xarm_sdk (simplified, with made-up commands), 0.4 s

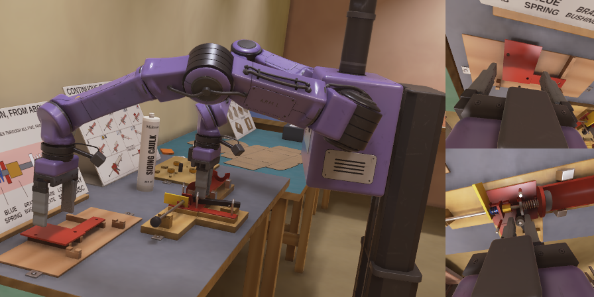R 375 -71 60, 0 0 -100, -19 -98 0, 22. L 652 246 62, 0 0 -100, -19 -98 0, 94. Base. Camera 228 1367 492, 7 -98 -21, -99 -10 12
right.set_servo_cartesian([374.9, -71.3, 60.3, -180.0, 0.0, -11.0])
right.set_gripper_position(200)
left.set_servo_cartesian([651.9, 245.7, 62.3, -179.9, -0.1, -10.8])
left.set_gripper_position(850)
base.move(0.0, 0.0, 0.0)

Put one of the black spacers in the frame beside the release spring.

right.set_servo_cartesian([387.1, -108.6, 104.4, -179.9, -0.1, -11.0])
left.set_servo_cartesian([651.8, 245.7, 62.5, -179.9, -0.1, -10.7])
